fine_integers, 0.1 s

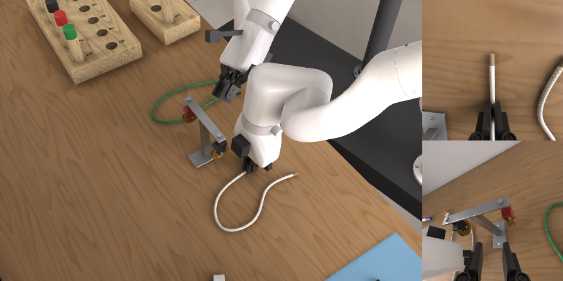R 396 -80 134, 81 14 -57, -18 -87 -46, 26. L 444 49 28, 5 -8 -100, 7 99 -7, 5. Camera 909 467 916, -40 -47 -79, -73 68 -3
39620,-7961,13408,-24639,5278,-12184,2643,44366,4857,2846,1129,30856,-1152,464

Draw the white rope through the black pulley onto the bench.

39599,-7975,13423,-24639,5290,-12193,2644,44894,5987,4231,1081,30923,-2765,0
